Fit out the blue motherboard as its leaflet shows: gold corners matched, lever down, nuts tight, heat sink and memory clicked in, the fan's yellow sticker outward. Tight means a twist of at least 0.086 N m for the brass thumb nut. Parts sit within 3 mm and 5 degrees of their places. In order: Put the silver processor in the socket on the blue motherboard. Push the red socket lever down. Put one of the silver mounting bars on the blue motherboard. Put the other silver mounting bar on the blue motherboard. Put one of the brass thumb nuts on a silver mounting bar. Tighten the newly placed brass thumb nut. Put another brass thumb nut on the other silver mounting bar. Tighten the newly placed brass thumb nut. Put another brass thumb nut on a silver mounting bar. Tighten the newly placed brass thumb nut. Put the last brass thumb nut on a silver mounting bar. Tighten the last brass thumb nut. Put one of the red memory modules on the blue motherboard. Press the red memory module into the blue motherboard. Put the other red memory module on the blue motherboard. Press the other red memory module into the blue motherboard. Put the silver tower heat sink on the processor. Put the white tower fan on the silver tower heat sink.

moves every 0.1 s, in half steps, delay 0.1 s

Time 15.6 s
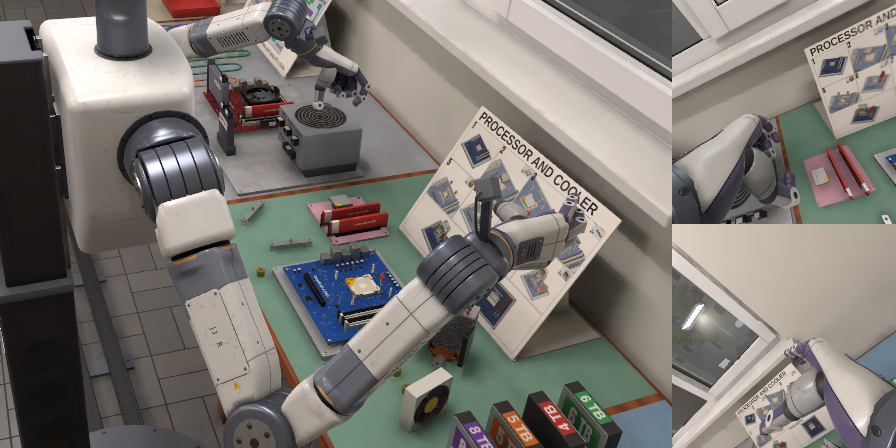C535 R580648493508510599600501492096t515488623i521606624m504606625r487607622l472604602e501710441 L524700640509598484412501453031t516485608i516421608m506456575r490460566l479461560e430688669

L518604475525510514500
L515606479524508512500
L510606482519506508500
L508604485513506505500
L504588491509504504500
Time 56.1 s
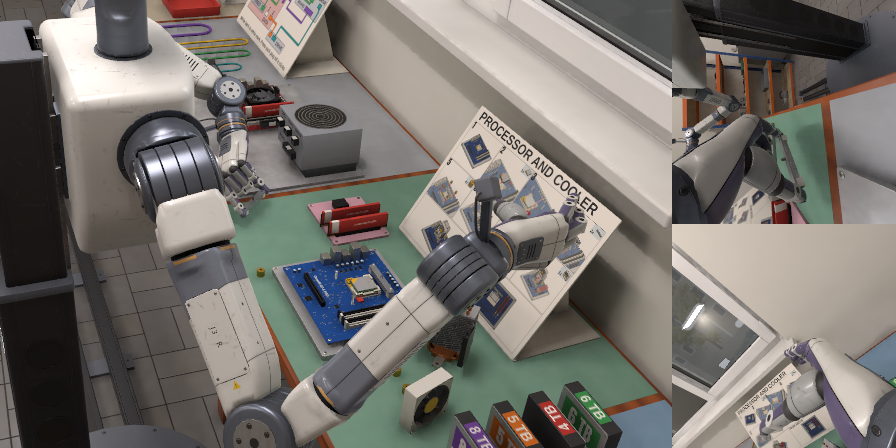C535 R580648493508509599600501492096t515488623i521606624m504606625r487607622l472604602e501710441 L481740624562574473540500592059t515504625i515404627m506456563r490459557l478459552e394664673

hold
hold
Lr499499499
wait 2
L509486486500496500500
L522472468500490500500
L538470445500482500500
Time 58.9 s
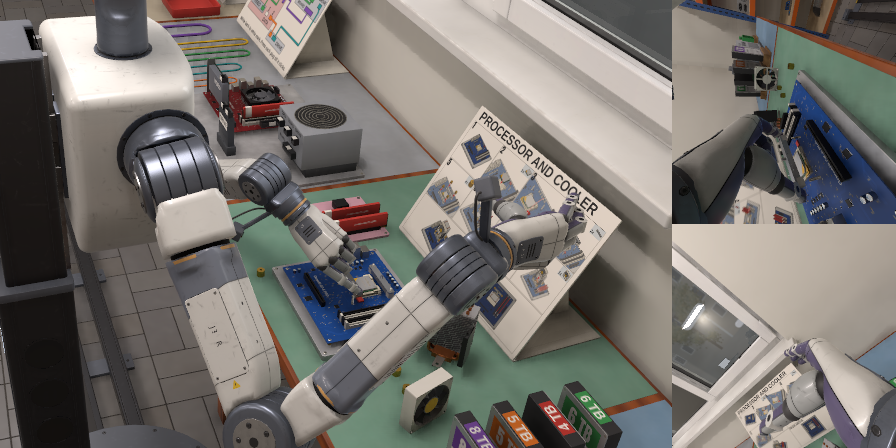C535 R580648493508509599600501492096t515488623i521606624m504606625r487607622l472604602e500709441 L527734559562574527461500592060t515504625i515404627m506455563r489458556l478458551e437728623

hold
hold
L500508500
L502514500502502500500
L500514500
L500512500
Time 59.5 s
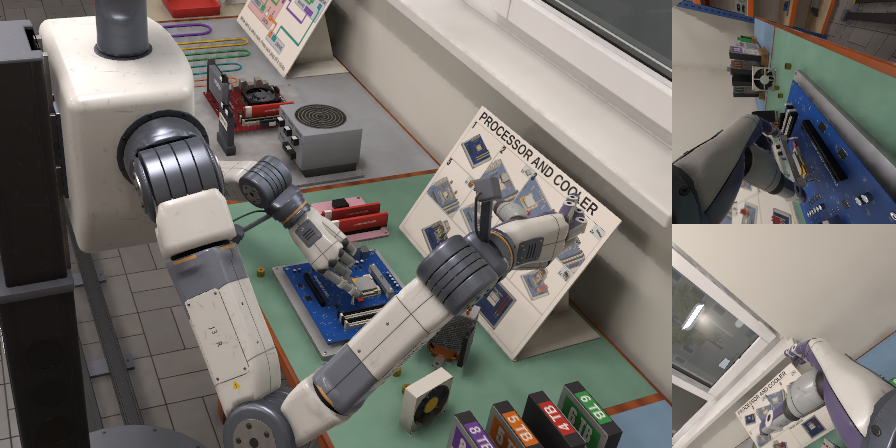C535 R581648493508509599600501492096t515488623i521606624m504606625r487607622l472604602e500709441 L527737559562573527462499592060t515504625i515404627m506455563r489458556l478458551e437728624

L500512500
L500510500
L500506500
hold
hold
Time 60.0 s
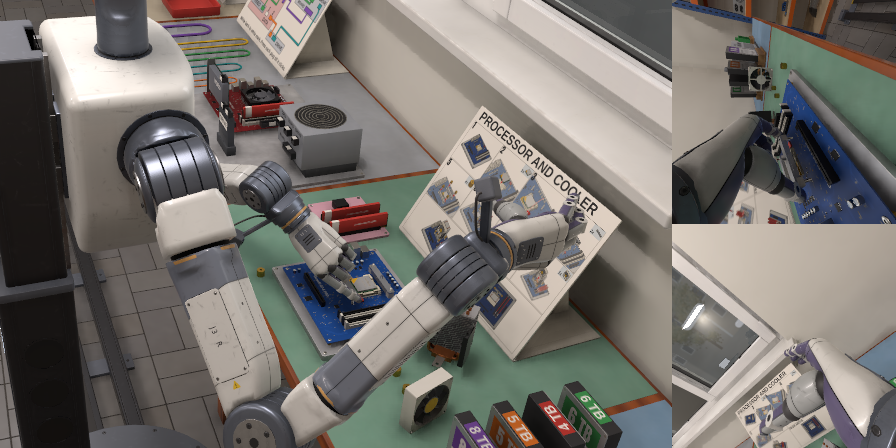C535 R580648493508509599600501492096t515488623i521606624m504606625r487607622l472604602e500709441 L527739559562574527462499592060t515504625i515404627m506455563r489458556l478458551e436728624

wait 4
L500506500500500502500
L500514500
L500518500498500501500
L500518502497500503500
L500510502
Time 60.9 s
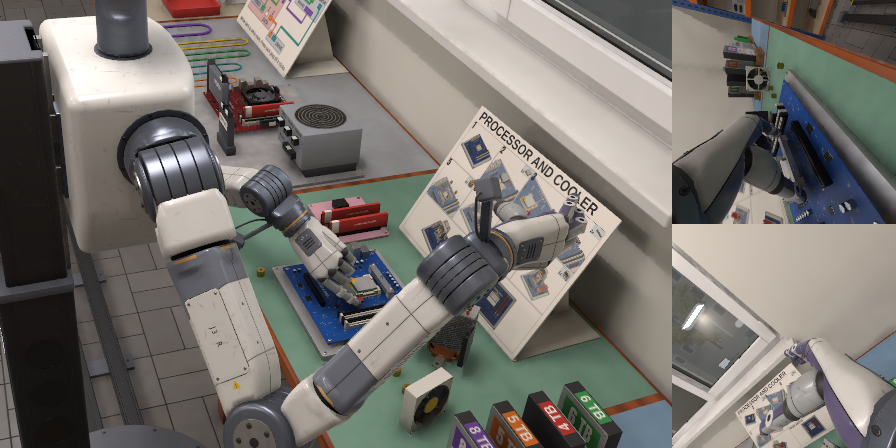C535 R580648493508509599600501492096t515488623i521606624m504606625r487607622l472604602e500709441 L527742559561575526462499592060t515504625i515404627m506455563r489458556l478458551e435728624

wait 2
Lt501492501i501508501r500499500
Lt501493501i501507501
Lt501494501i501506501
Lt500497501i500503501m500500501
L500492500t500498500i500501500m500501502r500500501l501500501
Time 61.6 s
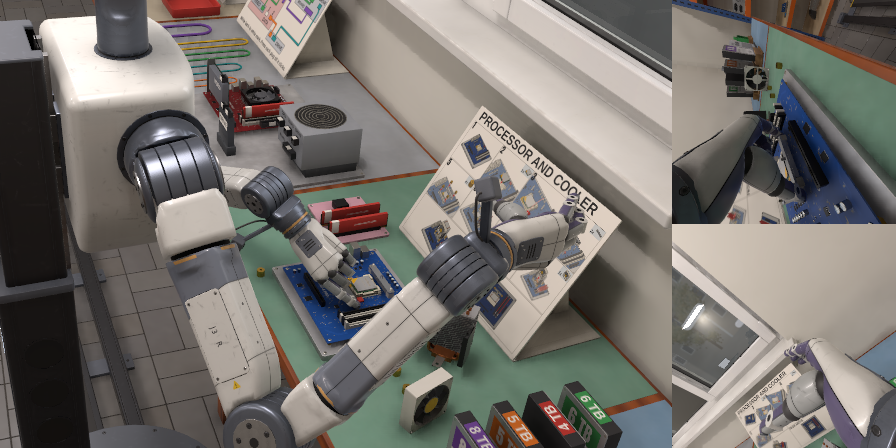C535 R580648493508509599600501492096t515488623i521606624m504606625r487607622l472604602e500709441 L527742559561575525462500592060t515504625i515404626m506455563r490457556l478458551e435728624

L500480500t500499500i500501500m500501503r500501502l501501502
L502466500t500498500i500504501m500501504r500501503l501501503
L500456500t500493501i500505501m500500502l500501502
L500462500t500504499i500492498m500500506r500501505l500501504
Lm500500506
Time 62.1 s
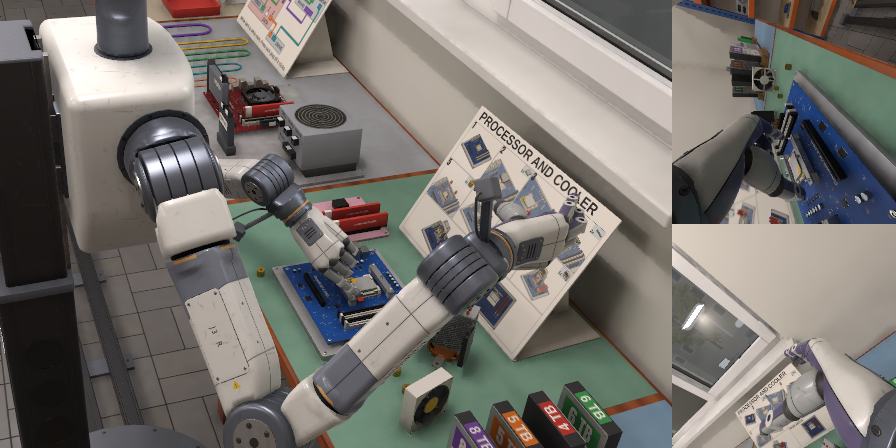C535 R580648493508509599600501492096t515488623i521606624m504606625r487607622l472604602e500709441 L527734559561575525462500592054t515501625i515407627m506456568r490458560l478460555e439727624

L500496500m500500506
Lr500500502l500500502
Lm500500502r500500502
Lr500500502l500500502
Ll501500501
Lr500501501
Ll501501501
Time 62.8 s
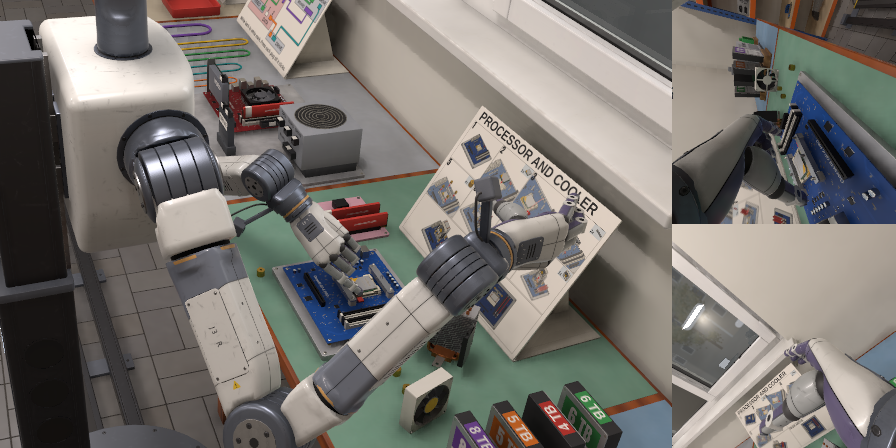C535 R580648493508509599600501492096t515488623i521606624m504606625r487607622l472604602e500709441 L527734559561575525462500592065t515507624i515399625m506456574r490460566l479461560e439727624

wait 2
L500476508
L500452518500498502500
L496434542499494504500
L493428564497492505500
L491432580496492507500
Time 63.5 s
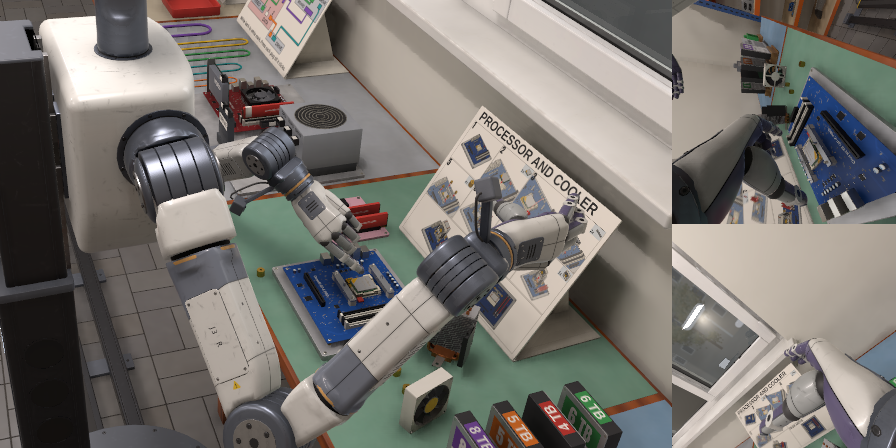C535 R581648493508509599600501492096t515488623i521606624m504606625r487607622l472604602e500709441 L526721568558577527459500591065t515507624i515399625m506456574r490460566l479461560e443724629

L490442588496492509500e505474548
L491450592496490509500
L490454596496490509500
L490460596495490511500
L491462601495488511500
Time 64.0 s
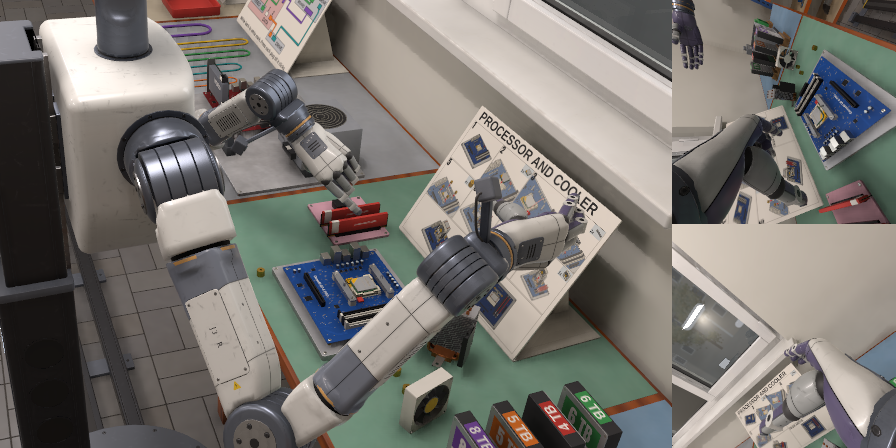C535 R580648493508509599600501492096t515488623i521606624m504606625r487607622l472604602e501710441 L523708592549582527452500588065t515507624i515399625m506456574r490460566l479461560e441716643

L490464603496488509500
L491468601496490509500e471466547
L491468601494490509500e470466542
L489470600494488509500e468466540
L488472602494488509500e469464538
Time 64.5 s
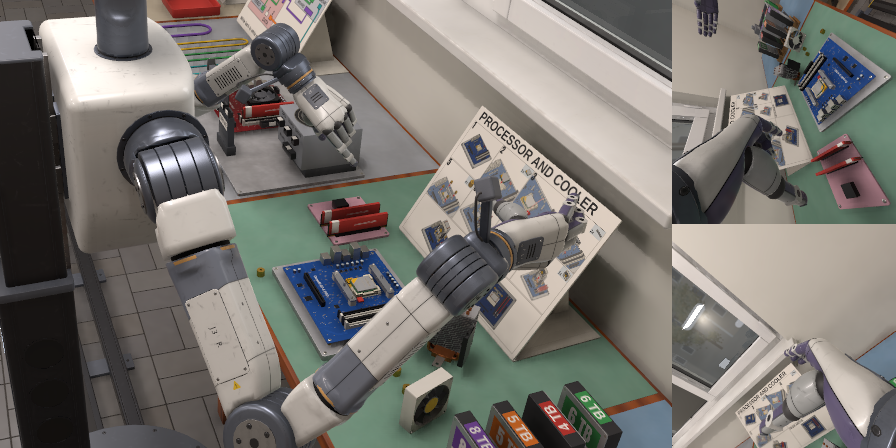C535 R580648493508509599600501492096t515488623i521606624m504606625r487607622l472604602e501710441 L520699621539588527442500582065t515507624i515399625m506456574r490460566l479461560e433706656

L488474602493488511500e472466532
L490474604494488509500e475466529
L490476604494490509500e478468526
L489478606494490509500
L489478600494490509500
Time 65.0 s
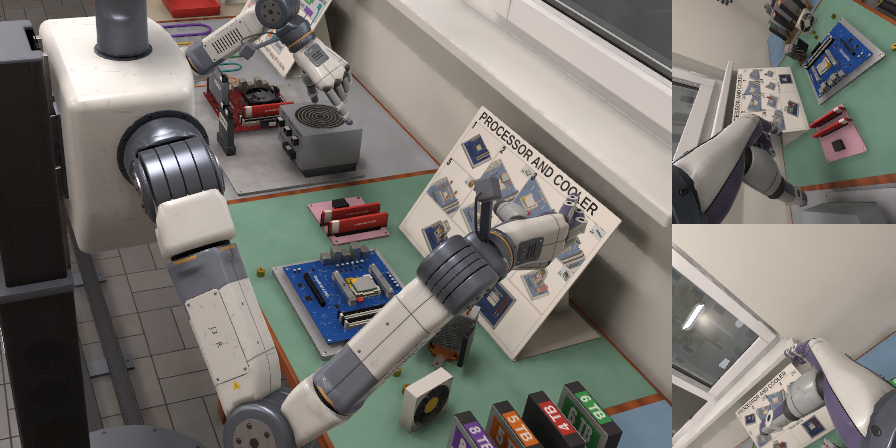C535 R580648493508509599600501492096t515488623i521606624m504606625r487607622l472604602e500709441 L517693646530592525436500576065t515507624i515399625m506456574r490460566l479461560e427698664

L491482584494490507500
L493488564497492505500
L496494534
hold
L500500500
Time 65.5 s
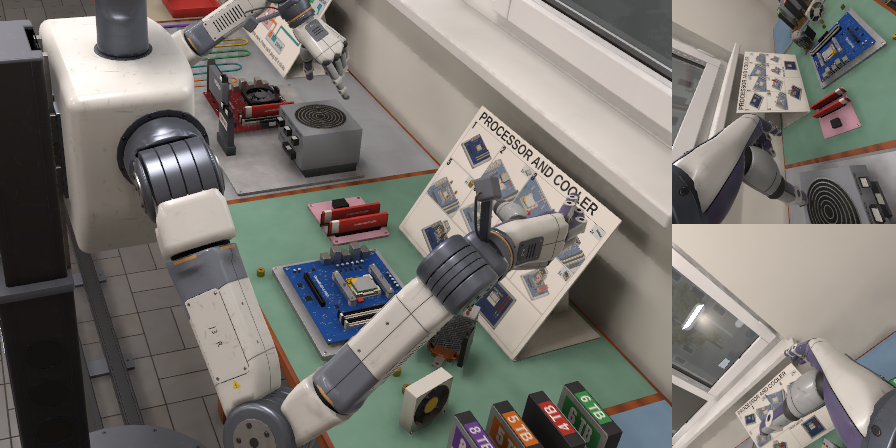C535 R580648493508509599600501492096t515488623i521606624m504606625r487607622l472604602e500710441 L515690659525594523432500573065t515507624i515399625m506456574r490460566l479461560e425693667

hold
hold
Ri499500500m500493500r500499500
Ri497500500m500467494r500480501l501492504
Ri495500500m501445473r501448487l503463506
Ri495500500m502449457r502437457l507439486
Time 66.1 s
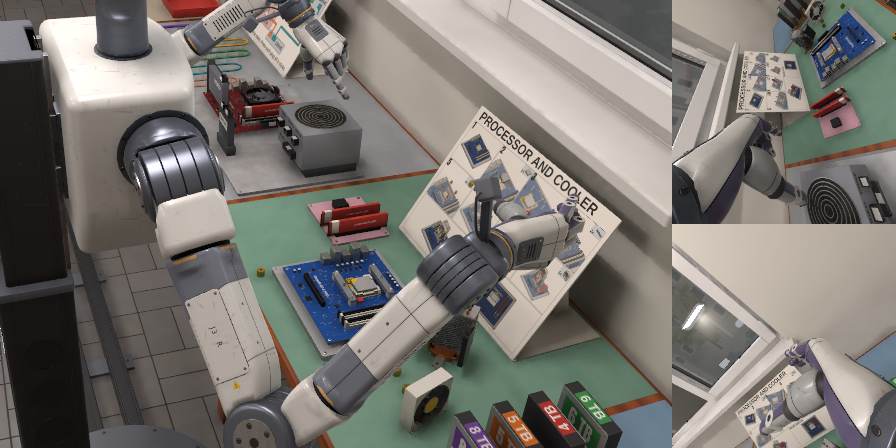C535 R580648493508509599600501492079t515488623i517605624m504560609r488567616l474579609e500710441 L515690659525594524431500573065t515507624i515399625m506456574r490460566l479461560e425693667

Rm502472461r502458447l506447460
Rm501492478r502486461l505474456
Rm500497492r501499487
Rm500500495r500500498
Rr500500498
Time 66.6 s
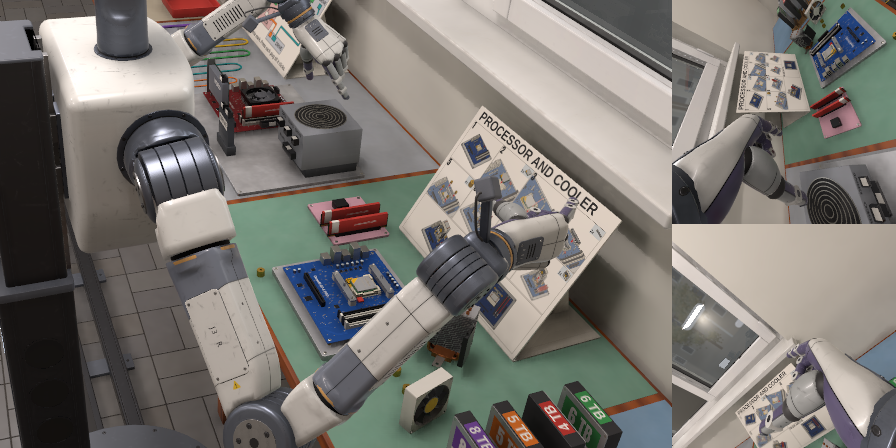C535 R580648493508509599600501492072t515488623i515605624m506543577r490539569l479539564e500710441 L515690659525594524431500573065t515507624i515399625m506456574r490460566l479461560e425693667

Rl500500498
hold
Rr500500498l500500498
R500496502r500501499l500500498
R499492506500498498500
R497484514501496494500e504492493
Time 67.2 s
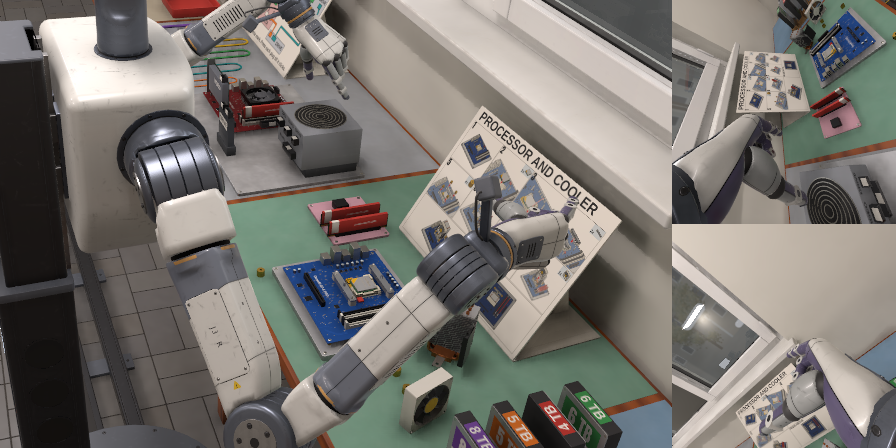C535 R580647494507509599600500493072t515488623i515605624m506544575r490540566l479539560e501709441 L515690659525594524431500573065t515507624i515399625m506456574r490460566l479461560e425693667

R495476519502494490500e505486487
R492470525503494488500e508482485
R491464531505492489500e510478484
R487458538505490487500e511472478
R486454544506488485500e514468477
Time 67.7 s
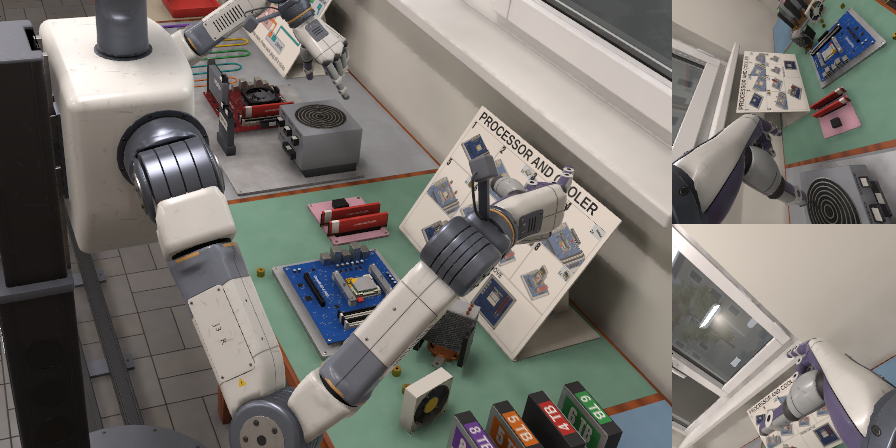C535 R578639501501506600600491499072t515488623i515605624m506544575r490540566l479539560e503704436 L515690659525594524431500573065t515507624i515399625m506456574r490460566l479461560e425693667

R483452547508486485500e514462475
R478450548509486486500e513458472
R476450550510486486500e511454470
R476452550511488486500e511448470
R476454548514488491500e509444469
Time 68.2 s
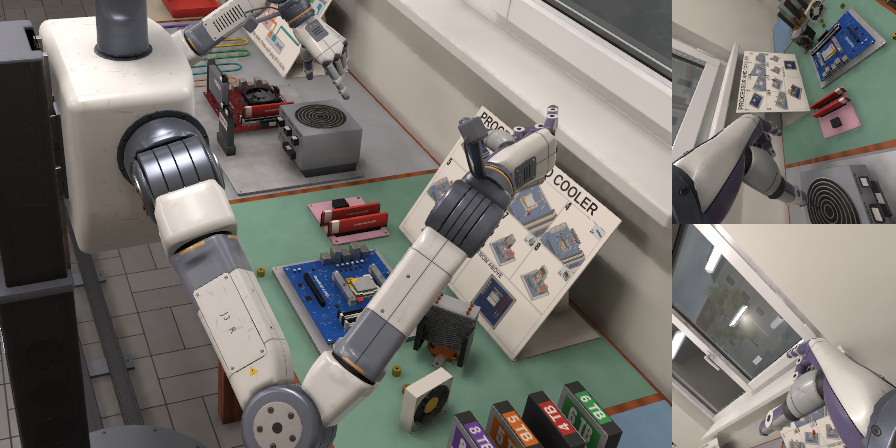C535 R572626514489499599597477510072t515488623i515605624m506544575r490540566l479539560e507692429 L515690659525594524431500573065t515507624i515399625m506456574r490460566l479461560e425693667

R476458548516488493500e508440467
R480462542515490495500e507434469
R485468536516494500500e505428470
R494472527521498505500e501428471
R502474519526502512500e498428475
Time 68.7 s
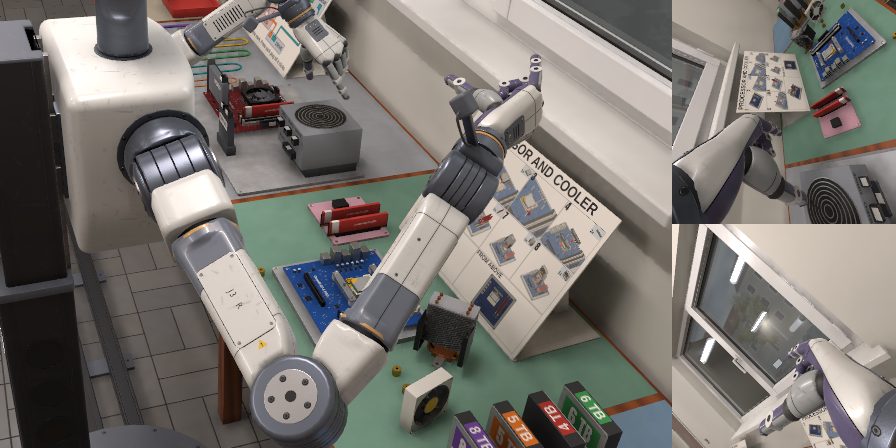C535 R567616525482484597595473513072t515488623i515605624m506544575r490540566l479539560e508674421 L515690659525594524431500573065t515507624i515399625m506456574r490460566l479461560e425693667

R515474506531506518500e497432479
R529474490537510525500e499440485
R545478474547514536500e497454487
R557482460555514546500e503472497
R564490453559512553500e513492507
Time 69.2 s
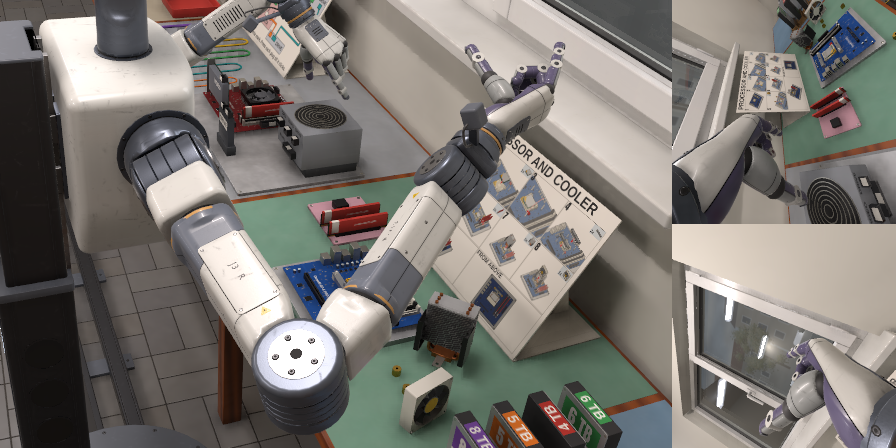C535 R577608520500447584600498499072t515488623i515605624m506544575r490540566l479539560e508661418 L515690659525594524431500573065t515507624i515399625m506456574r490460566l479461560e425693667

R567504458560510557500e522508513
R569520469562508562500e530516521
R565536486559504565500e538518530
R556552505552500568500e540516532
R548566524545498572500e545512537
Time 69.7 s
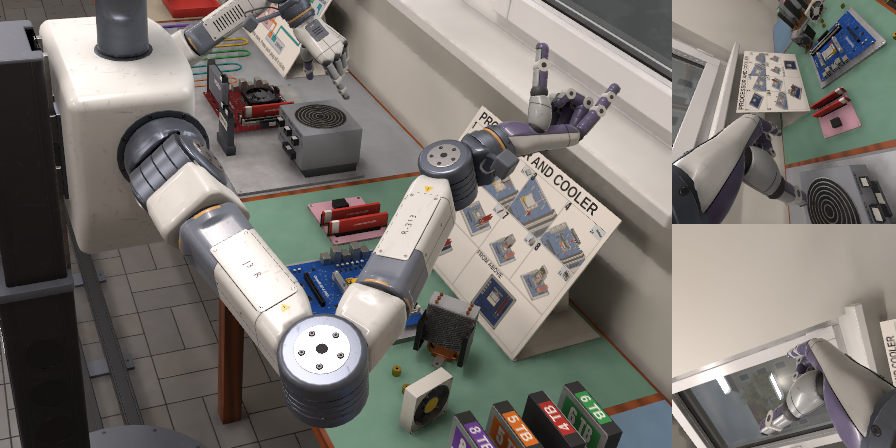C535 R595614513543423548585552506072t515488623i515605624m506544575r490540566l479539560e516664423 L515690659525594524431500573065t515507624i515399625m506456574r490460566l479461560e425693667

R536578539538498575500e546504540
R520588554528496574500e547498544
R501594566518494574500e547490546
R483596572507494574500e546482542
R464596574498492571500e543474543
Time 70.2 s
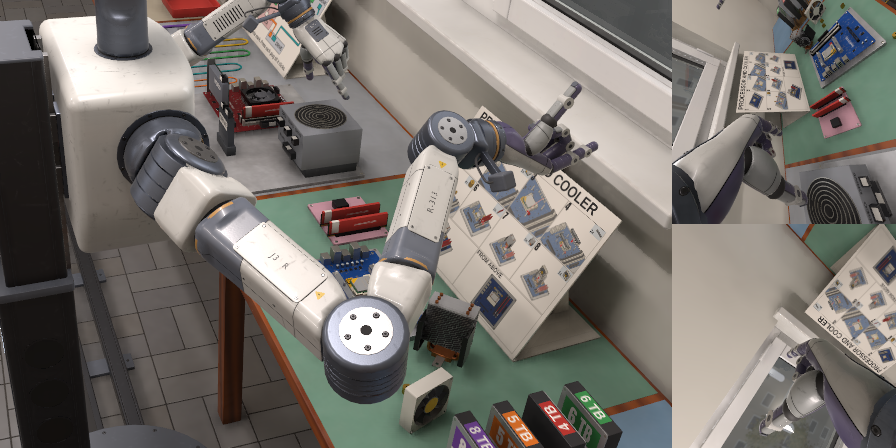C535 R600641528586463536529593524072t515488623i515605624m506544575r490540566l479539560e528663434 L515690659525594524431500573065t515507624i515399625m506456574r490460566l479461560e425693667

R447596568488492569500e541470545
R435596557481490565500e534464539
R424596542473490563500e531464536
R418594524465488560500e524460530
R416592507460488556500e519460523
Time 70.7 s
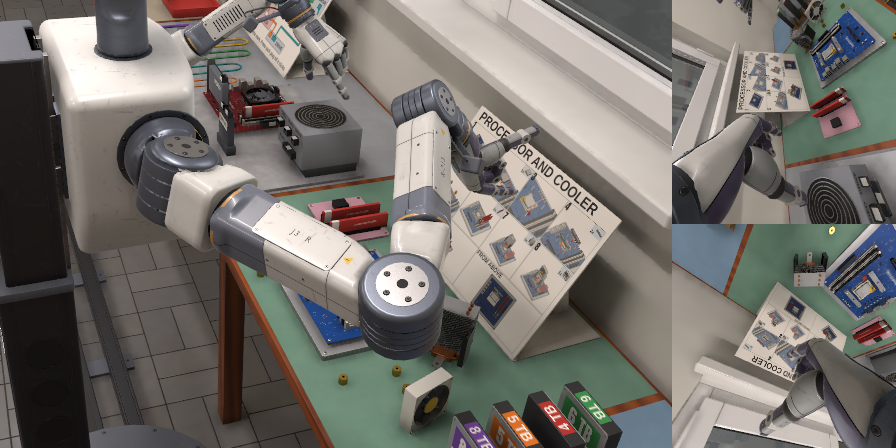C535 R581669540587524544473596501072t515488623i515605624m506544575r490540566l479539560e536654444 L515690659525594524431500573065t515507624i515399625m506456574r490460566l479461560e425693667

R416586489459488554500e514460518
R416580472459488552500e507464512 Le500498500
R416572462459488552500e504464509
R420562455461490551500e503470507
R426550450464492549500e501470506
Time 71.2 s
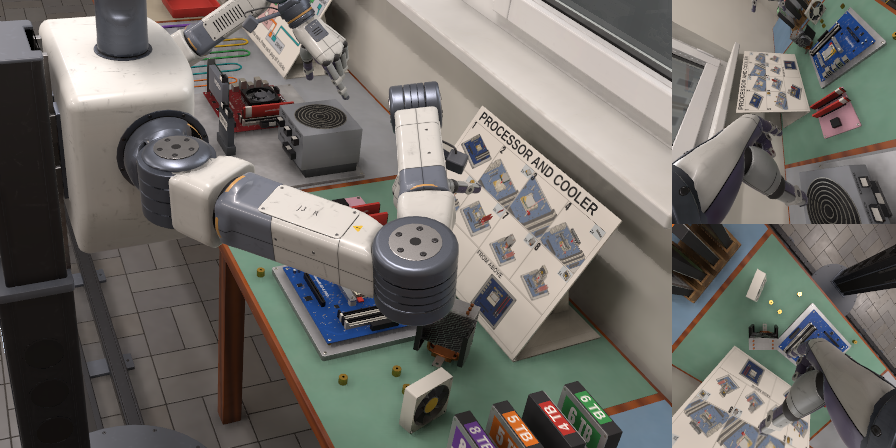C535 R560688532563569535439572468072t515488623i515605624m506544575r490540566l479539560e538645447 L515690659525594524431500573065t515507624i515399625m506456574r490460566l479461560e425693667

R430542447467492546500e498472501
R432532447469494544500e498474501
R438520450474496541500e496476499
R443512454476496540500e496478499
R448508459479496536500e497484497
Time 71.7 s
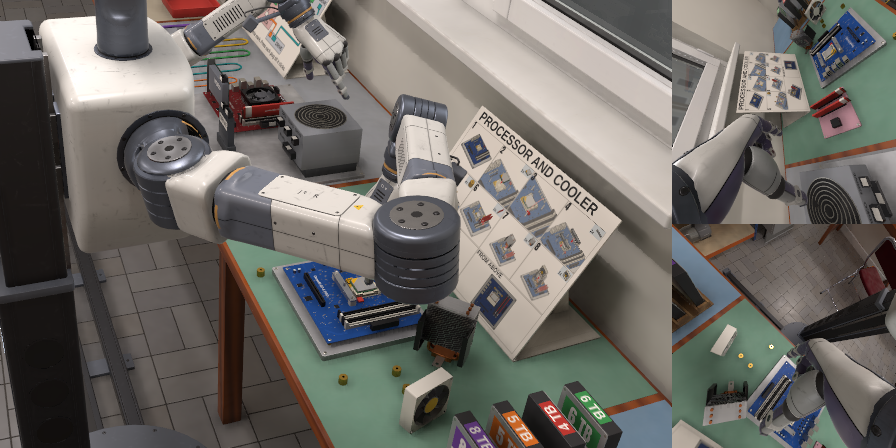C535 R540696516527595514420530448072t515488623i515605624m506544575r490540566l479539560e537638447 L515690659525594524431500573065t515507624i515399625m506456574r490460566l479461560e425693667

R455502465482498531500e498486501
R460500468485500527500e496486499
R467498474488500524500e497490497
R473496477489500520500e498492500
R477494482492500517500e498490501
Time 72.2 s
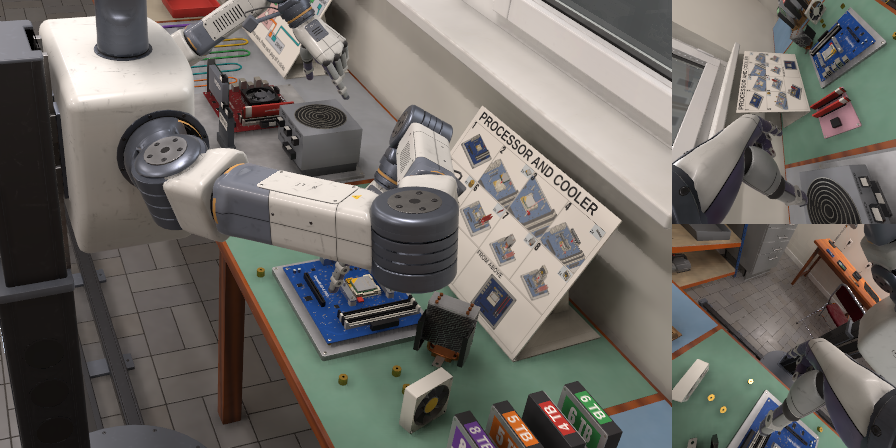C535 R530696509507600503416508446072t515488623i515605624m506544575r490540566l479539560e536635446 L515690659525594524431500573065t515507624i515399625m506456574r490460566l479461560e425693667

R484496488493500513500
R489498493496500509500
hold
hold
R500500500
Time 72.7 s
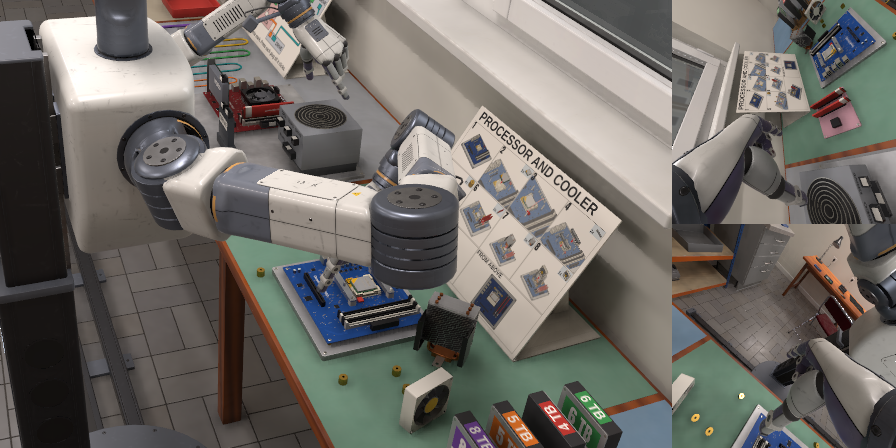C535 R527695507500600500416500446072t515488623i515605624m506544575r490540566l479539560e536634446 L515690659525594524431500573065t515507624i515399625m506456574r490460566l479461560e425693667

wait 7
R500502500t500501501i500498501
R500516500t500512502i500483502
R500532498t500512501
R500540498t500513501i500487500
R500542500i500491499
R500542502i500489500e506510508
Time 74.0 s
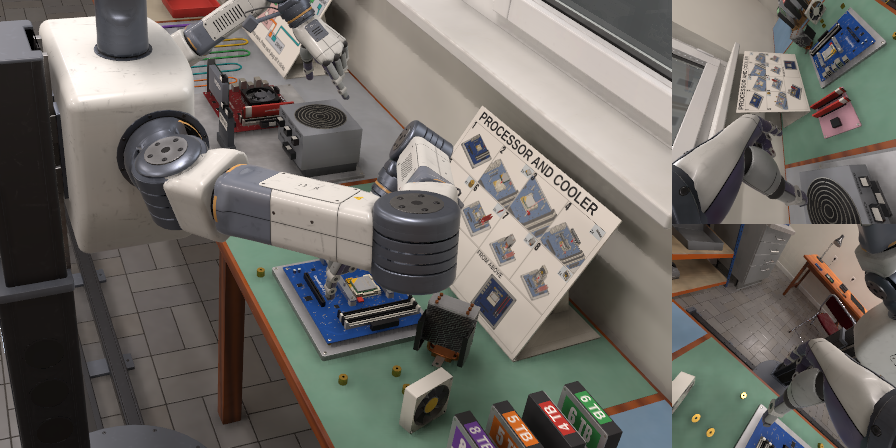C535 R527702507500600500416500446049t515502627i515588625m506544575r490540566l479539560e537637447 L515690659525594524431500573065t515507624i515399625m506456574r490460566l479461560e425693667

R500544500t500503498i500488500e506512508
R500542500t500507499i500488500e506512510
R500542500t500510500i500493500
R500542500t500511500i500495500
R500542500500500500500t500511500i500496500
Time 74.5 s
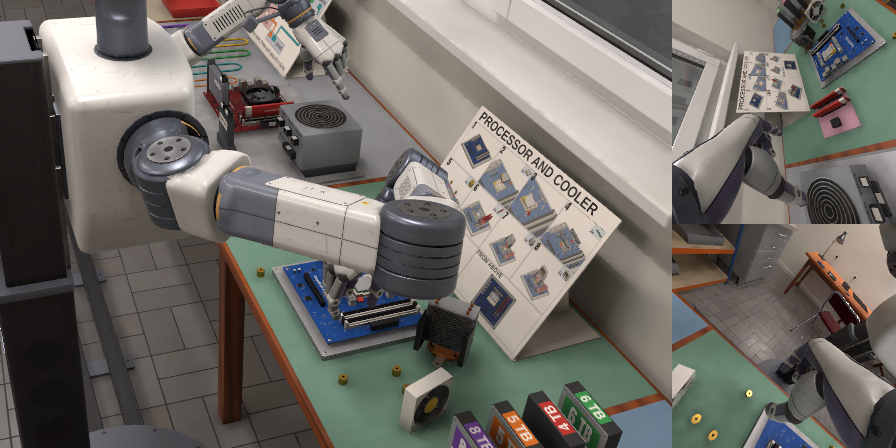C535 R527714507500600500416500446030t515513625i515572625m506544575r490540566l479539560e539641449 L515690659525594524431500573065t515507624i515399625m506456574r490460566l479461560e425693667

R498542500t500510500
R500542500t500502499i500496499m500500499l500500499
R500542500t501514497i502483496m500500497r500500498l500500498
R500542500t500504499i500496499m500500499r500500499l500500499
R500542500t501516496i502487496m500500499r500500498l500500499e507514514
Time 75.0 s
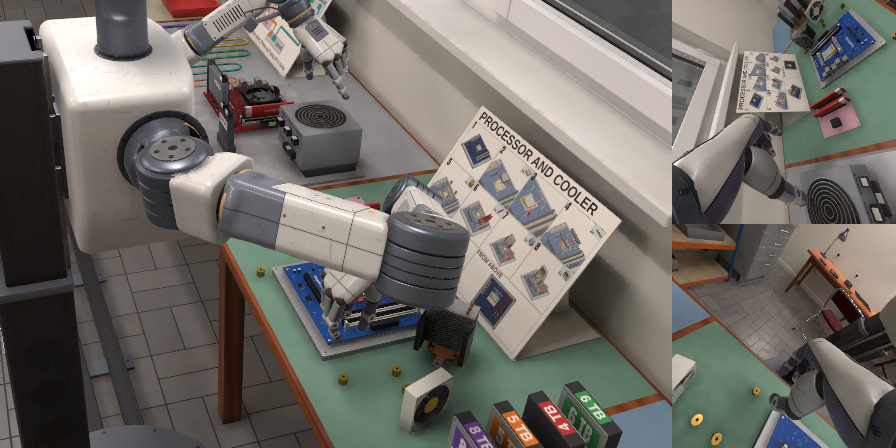C535 R527725507500600500416500446011t516526623i516560623m506544573r490540565l478539559e541646451 L515690659525594524431500573065t515507624i515399625m506456574r490460566l479461560e425693667

R500542500t499497501i498510502m500500502r500500501l500500501
R500542500t499496502
R500542500
R500542500
R500536500i500501500
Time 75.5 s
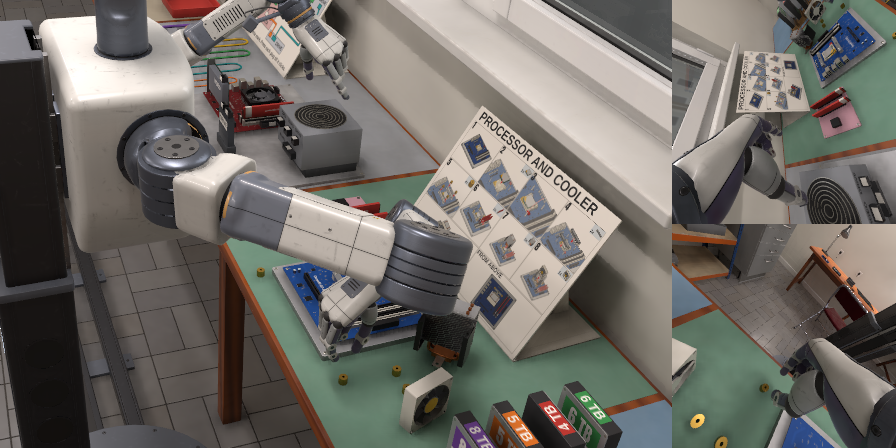C535 R527737507500600500416500445016t515525624i515568625m506544575r490540566l478539560e542651454 L515690659525594524431500573065t515507624i515399625m506456574r490460566l479461560e425693667

R500522500
hold
hold
hold
hold
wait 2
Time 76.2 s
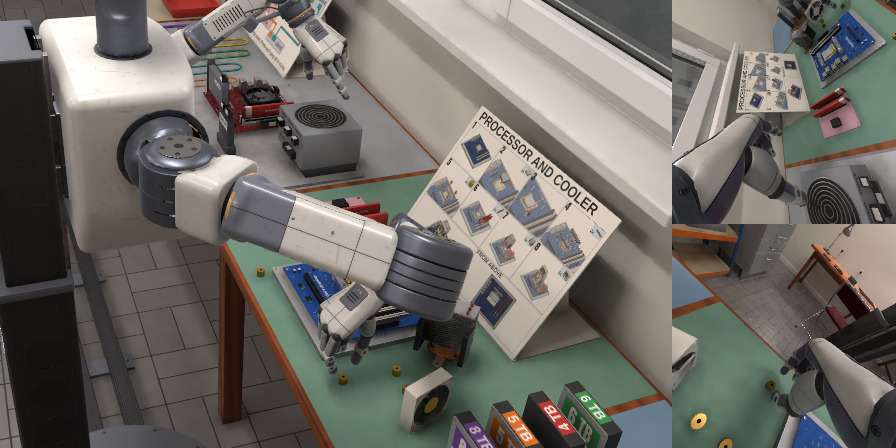C535 R527740507500600500416500445016t515525625i515568625m506544575r490540566l478539560e542653454 L515690659525594524431500573065t515507624i515399625m506456574r490460566l479461560e425693667

R500516498
R502532499
R502538499e505514514
R502530499e505508514
R500516500
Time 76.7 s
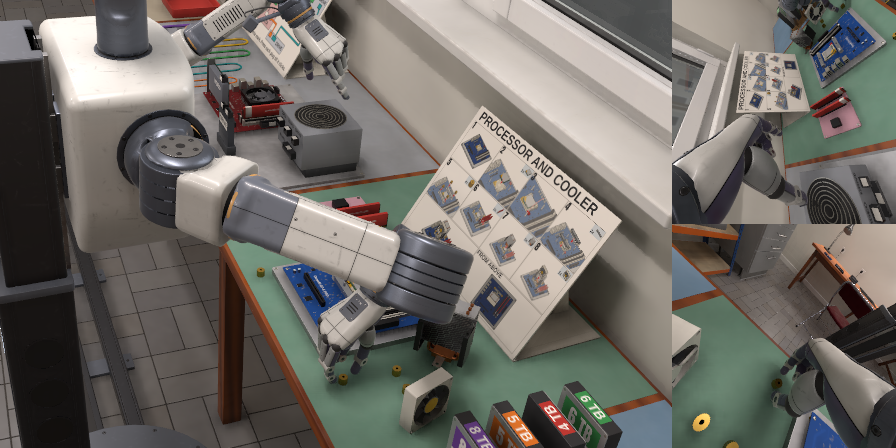C535 R528746507500600500416500445016t515525625i515568625m506544575r490540566l478539560e543655456 L515690659525594524431500573065t515507624i515399625m506456574r490460566l479461560e425693667

R498506500
hold
hold
Rt500506500i500496500
hold
Rt500506500i500496500
